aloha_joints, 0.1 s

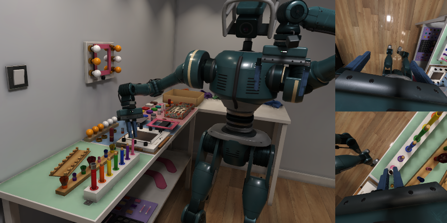R joints -37 56 36 121 80 -85 -52, 299 -400 133, 18 31 -93, 87 -49 1, 13. L joints 133 43 -102 107 -55 98 -117, 379 173 438, 0 0 -100, 0 -100 0, 110. Torso joints 457. Base. Camera 1166 226 556, -85 -45 -27, -48 88 5
[2.320, 0.754, -1.788, 1.861, -0.969, 1.715, -2.050, 1.00, -0.644, 0.971, 0.631, 2.118, 1.402, -1.489, -0.901, 0.12, 0.457, 0.000, 0.000, 0.000]

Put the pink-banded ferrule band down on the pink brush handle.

[2.320, 0.754, -1.788, 1.859, -0.968, 1.715, -2.050, 1.00, -0.643, 0.972, 0.629, 2.118, 1.402, -1.489, -0.901, 0.00, 0.457, 0.000, 0.000, 0.000]
